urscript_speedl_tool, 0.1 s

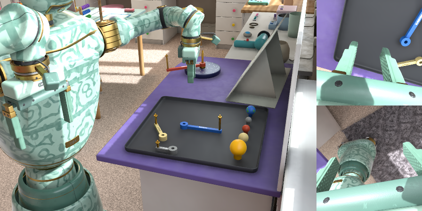R -251 376 633, 0 100 0, -60 0 -80, 110. L 94 522 1200, 1 100 0, -21 1 -98, 40. Base. Camera 671, -2 47 88, 100 5 0

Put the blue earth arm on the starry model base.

speedl(in_tool([0.000, 0.000, 0.000, 0.00, 0.00, 0.00]), a=5) # right
rq_move(0) # right
speedl(in_tool([0.001, 0.233, 0.014, -0.01, 0.00, 0.19]), a=5) # left
rq_move(162) # left
set_base([0.000, 0.000, 0.00])
